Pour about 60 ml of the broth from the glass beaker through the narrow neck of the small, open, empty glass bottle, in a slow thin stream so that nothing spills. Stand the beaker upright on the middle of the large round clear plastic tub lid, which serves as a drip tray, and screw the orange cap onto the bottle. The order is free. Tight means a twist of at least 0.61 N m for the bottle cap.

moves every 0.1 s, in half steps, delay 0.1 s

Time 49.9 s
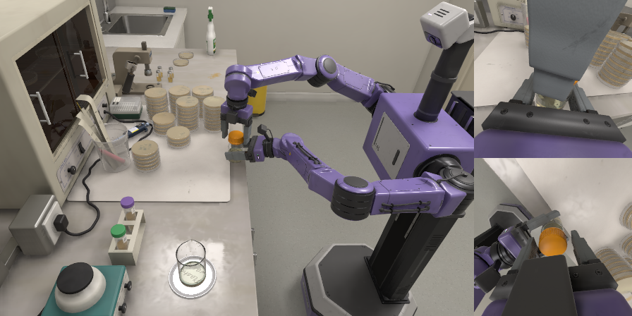C539 R504665477500600500406500533070e578618517 L498678479406526523523500597059e575645389

R502500500500374500500
R500498500500374500500
R500500500500374500500e501500492
R500498500500374500500
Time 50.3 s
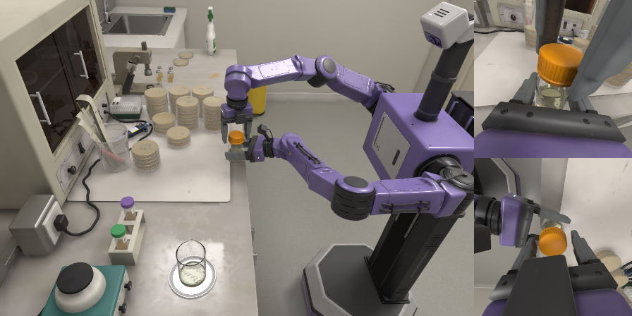C539 R504665477500600500408500461070e577619518 L498678479406526523523500597059e575645389

R500498500500374500500
R500498500500374500500
R500500500500374500500
R502500500500374500500
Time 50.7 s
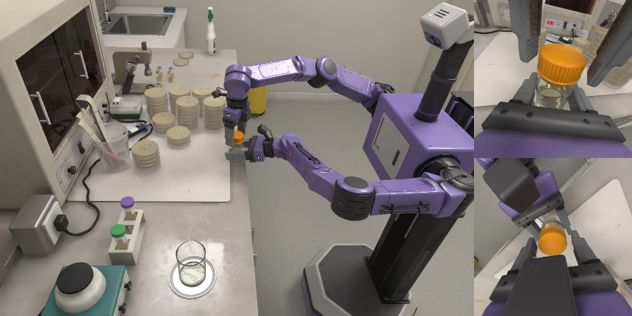C539 R504665477500600500459500409070e578619517 L498678479406526523523500597059e575645389

R502500500500374500500
R502500500500374500500
R500500500500374500500
R500500498500374500500
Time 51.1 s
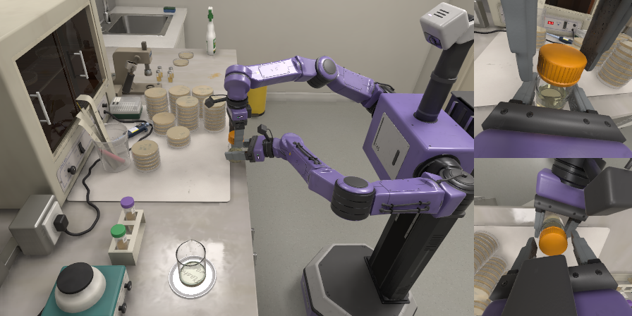C539 R504665477500600500531500405070e577619517 L498678479406526523523500597059e575645389

R500498500498374500500
R500498500498374500500
R500498500498376500500
R500500500500388500500
